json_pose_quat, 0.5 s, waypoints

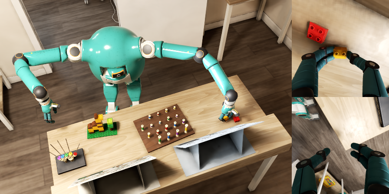R 431 -369 914, 1 -1 -100, 99 -15 1, 52, tips 0 -35 145, 12 34 146, -12 34 146. L 409 703 776, 0 1 -100, 58 -81 -1, 25, tips 0 21 144, 12 -22 145, -12 -22 145. Base. Camera 1427 280 2362, -61 -4 -79, 1 100 -6
{"right": {"position": [0.431, -0.369, 0.914], "rotation": [0.004, 0.758, 0.652, 0.000], "gripper": 0.052, "thumb": [0.000, -0.035, 0.145], "index": [0.012, 0.034, 0.146], "middle": [-0.012, 0.034, 0.146]}, "left": {"position": [0.409, 0.703, 0.776], "rotation": [0.006, -0.952, -0.307, -0.003], "gripper": 0.025, "thumb": [0.000, 0.021, 0.144], "index": [0.012, -0.022, 0.145], "middle": [-0.012, -0.022, 0.145]}, "base": [0.000, 0.000, 0.000]}

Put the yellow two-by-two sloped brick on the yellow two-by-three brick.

{"right": {"thumb": [0.000, -0.036, 0.145]}, "left": {"position": [0.414, 0.639, 0.830], "rotation": [0.003, -0.974, -0.226, -0.001], "gripper": 0.010, "thumb": [0.000, -0.006, 0.130], "index": [0.012, 0.002, 0.137], "middle": [-0.012, 0.002, 0.136]}}
